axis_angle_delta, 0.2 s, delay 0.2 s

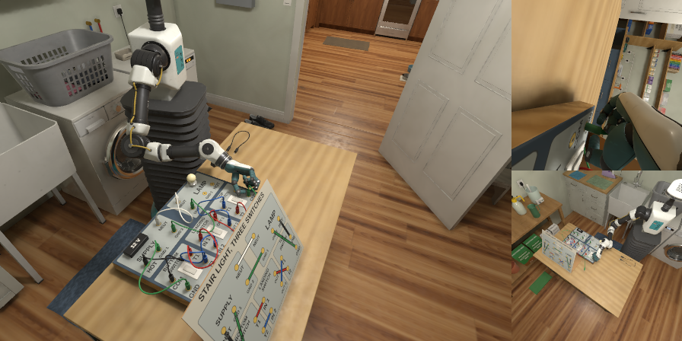R 495 -508 58, 41 -74 -54, 87 49 -1, 9, tips 18 30 106, 17 65 108, 6 43 74, -10 41 64, -21 39 59. Base. Camera 619 -1214 830, -11 73 -67, 99 17 3

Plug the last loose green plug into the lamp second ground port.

position: -1.2 2.4 4.0; rotation: 0.67 -0.74 0.03 0.6; gripper: 1.0; thumb: 0.0 -0.1 0.0; index: 0.0 0.0 0.0; middle: 0.0 0.0 0.1; ring: 0.0 -0.1 0.1; little: 0.0 0.0 0.0
base: 0.0 0.0 0.0
